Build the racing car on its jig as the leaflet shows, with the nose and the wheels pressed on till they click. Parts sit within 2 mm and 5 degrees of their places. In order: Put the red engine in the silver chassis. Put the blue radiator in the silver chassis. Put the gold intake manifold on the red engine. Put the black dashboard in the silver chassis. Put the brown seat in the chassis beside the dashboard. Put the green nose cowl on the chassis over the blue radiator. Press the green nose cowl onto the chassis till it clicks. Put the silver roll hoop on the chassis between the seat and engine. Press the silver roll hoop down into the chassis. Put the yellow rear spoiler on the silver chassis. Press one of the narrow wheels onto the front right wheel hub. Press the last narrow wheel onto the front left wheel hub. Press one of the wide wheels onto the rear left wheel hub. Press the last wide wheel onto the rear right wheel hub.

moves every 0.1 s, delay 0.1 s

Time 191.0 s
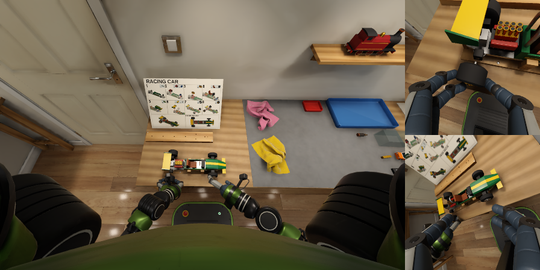C562 R514674284466576555581553476069t500456645i512543646m488542646e601618186 L457711293479582554598516514036t500528645i512466647m488482644e410632191 E500562

L503500504499496500500
hold
hold
L501500501
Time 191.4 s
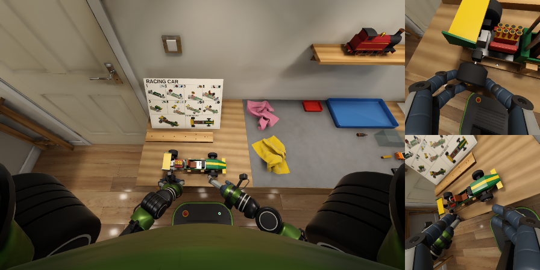C562 R515674284466576555581553476069t500456645i512543646m488542646e602618186 L458712294477582552597516518036t500528645i512466647m488482644e407634195 E500562

hold
L500500501
hold
hold
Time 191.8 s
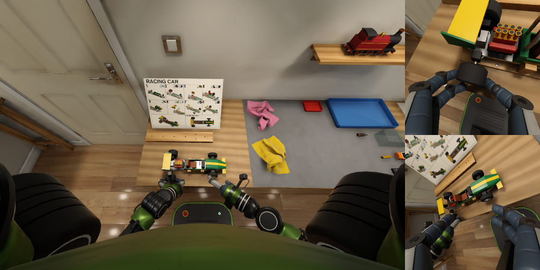C562 R515674284466576555581553476069t500456645i512543646m488542646e601618186 L458712294477582552597516518036t500528645i512466647m488482644e407634196 E500562

hold
hold
L499500501
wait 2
L499500502
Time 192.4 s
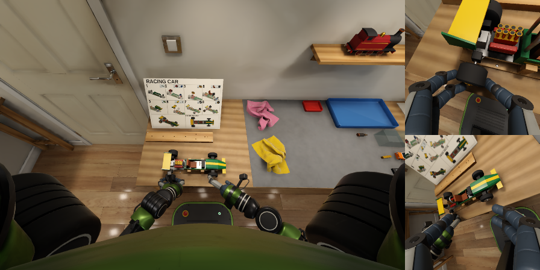C562 R515674284466576555581553476069t500456645i512543646m488542646e602618186 L458712294477582552597516518036t500528645i512466647m488482644e408634195 E500562

L500500504
L500500505
L500500505
L500500506
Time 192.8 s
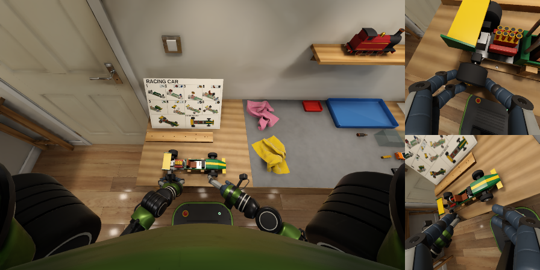C562 R515674284466576555581553476069t500456645i512543646m488542646e601618186 L458712295477582552597516518036t500528645i512466647m488482644e410635195 E500562

L500500506
L500500506
L499500506
L499501507
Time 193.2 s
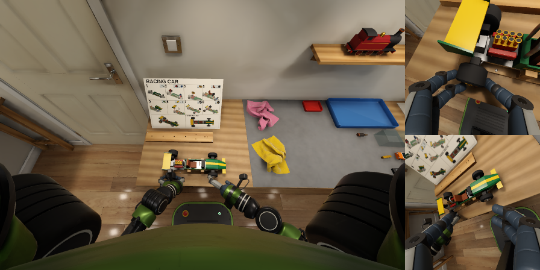C562 R514674284466576555581553476069t500456645i512543646m488542646e601618186 L458712297477582552597516518036t500528645i512466647m488482644e412636194 E500562

L500501509t500487497i500523494m500501500
L500502512500500500500
L500502513
L500502513
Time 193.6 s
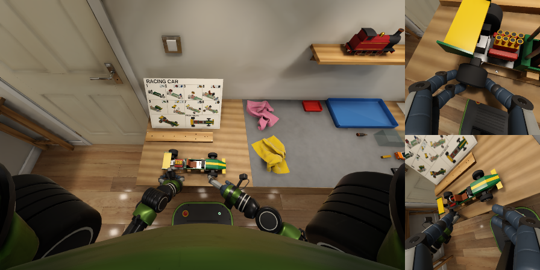C562 R514674284466576556581553476069t500456645i512543646m488542646e601618187 L458712299477583551597516518036t500528645i512467646m488482644e415637195 E500562

L500502513t500483494i500519496m500503499
Li500520496
L500501512t500482494m500504500
L500500508t500478492i500525494m500508498
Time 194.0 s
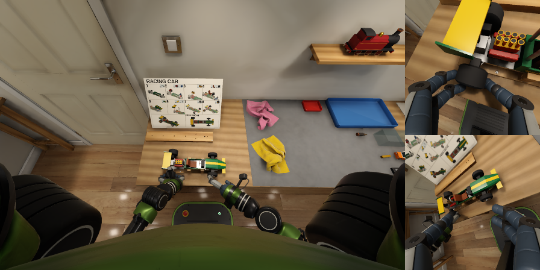C562 R514674285466576556581553476069t500456645i512543646m488542646e601618187 L457713300476583550597517518036t500527644i512466646m488481643e416637196 E500562

L500498505t500473490i500528493m500512497
L500498501t500473489i500529492
L501497498
L500498496t500474490i500528493
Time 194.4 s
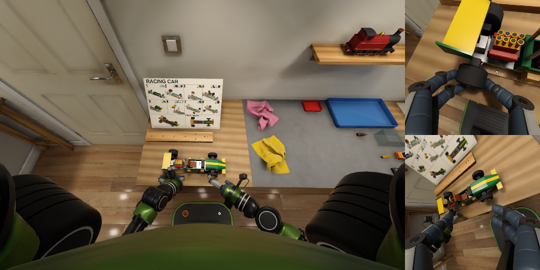C562 R514674284466576556581553476069t500456645i512543646m488542646e601618186 L457712298476583551597517518035t500527644i512466646m488482643e415637195 E500562

L500498494m500508498
Lt500476491i500527493m500506499
L500499495t500477492i500526494m500503500
Lt500478493i500524494m500502500
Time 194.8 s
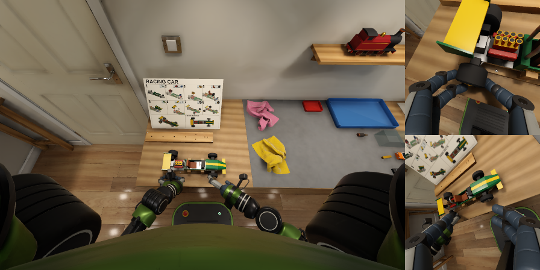C562 R514674283466576555581553476069t500456645i512543646m488542646e601618185 L458712296476582551597517518034t500527644i512467647m488485643e412636194 E500562

Lt500480493i500523494m500501500
Lt500481494i500522495m500500501
Lt500482494i500521495m500499500
Lt500483495m500498501
Lt500487497i500516497
Lt500496499i500505499m500500501
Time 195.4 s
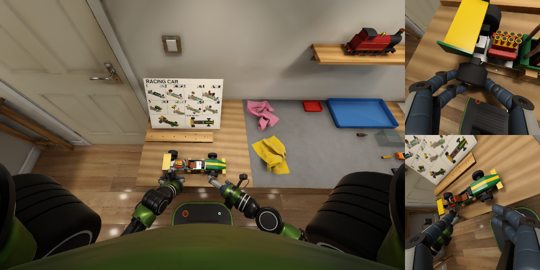C562 R514674284466576555581553476069t500456645i512543646m488542646e601618185 L458712296477582552597516518035t500527644i512466647m488485643e411635194 E500562

L499499496t500501500i500499500m500499500
Lt500502500i500498500m500498500
L500498495t500502500i500497500m500496500
L501493489499498500500t500503500i500496500m500495500
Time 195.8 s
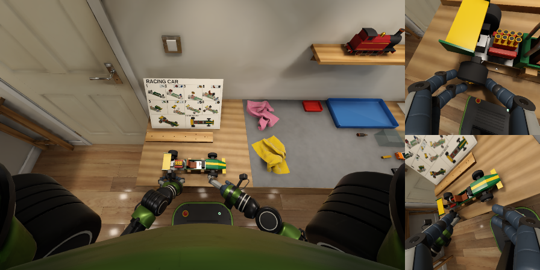C562 R514674284466576555581553476069t500456645i512543646m488542646e601618186 L458711296477582552597516518039t500530645i512465647m488484643e411635194 E500562

L502486487497495501500t500513500i500489500m500480502
L499476501492490500500m500478503
L495468517487485498500i500495499m500481502
L487464512487483499500t500504500i500501499m500489501
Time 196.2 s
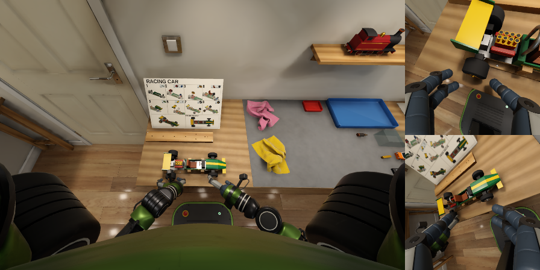C562 R515674284467576555581553476069t500456645i512543646m488542646e602618186 L458706294473585545595518524064t500541645i512455647m488465646e405634197 E500562

L479466492490482502500
L467473472492480506500i500501500
L457480462493478509500
L451490461492477511500m500499500
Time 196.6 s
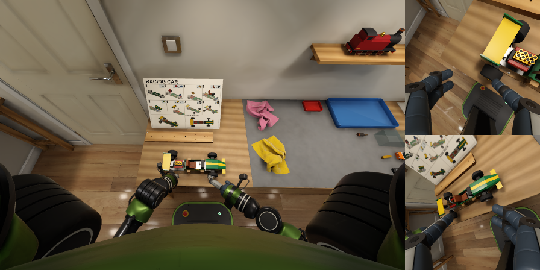C562 R514674284466576555581553476069t500456645i512543646m488542646e601618186 L449694290462589526587525543069t500544645i512457646m488458647e413635193 E500562

L449498463492477512500
L453498466493479511500
L459493469494481508500
L470496477496486505500
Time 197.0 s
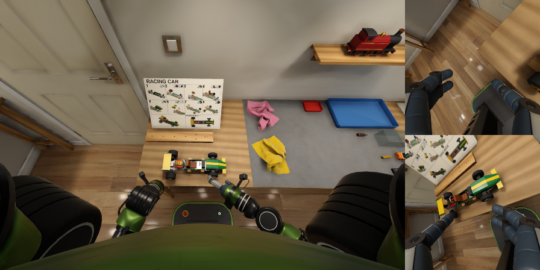C562 R515674284467576555581553476069t500456645i512543646m488542646e602618186 L431692276446584505568539562069t500544645i512457646m488458646e415629185 E500562

L479504484499490503500
L488507492500495502500
L494505497
hold
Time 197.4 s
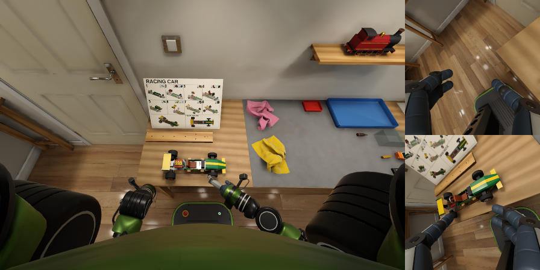C562 R514674284466576555581553476069t500456645i512543646m488542646e601618186 L424693270443582497559543568069t500544645i512457646m488457646e427625177 E500562

hold
hold
hold
hold
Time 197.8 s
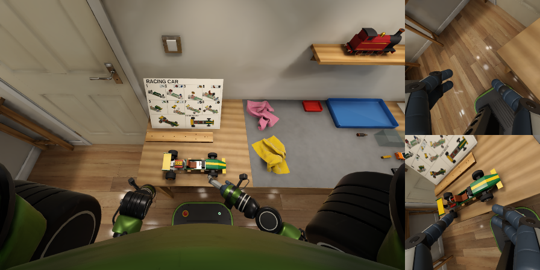C562 R515674284466576555581553476069t500456645i512543646m488542646e601618186 L424693270443582497559543568069t500544645i512457646m488457646e427625177 E500562

hold
hold
hold
hold
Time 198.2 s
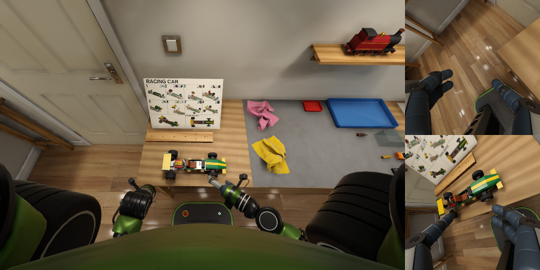C562 R514674284466576555581553476069t500456645i512543646m488542646e601618186 L424693270443582497559543568069t500544645i512457646m488457646e427625177 E500562

hold
hold
hold
hold
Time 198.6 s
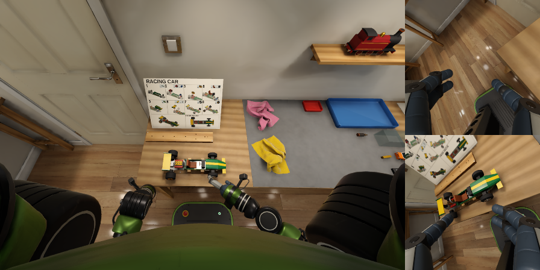C562 R514674284466576555581553476069t500456645i512543646m488542646e601618186 L424693270443582497559543568069t500544645i512457646m488457646e427625177 E500562

done
